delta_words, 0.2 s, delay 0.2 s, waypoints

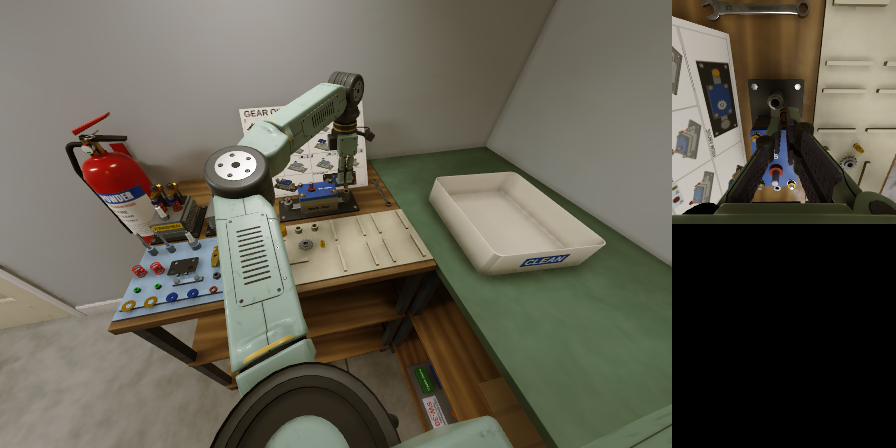R 25 393 612, 1 100 -1, 22 -2 -98, 6. Camera 512, 0 70 71, 100 0 0

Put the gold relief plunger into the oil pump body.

R right 4 down 18 away 14 tipaway 1 tipleft 1 open 1
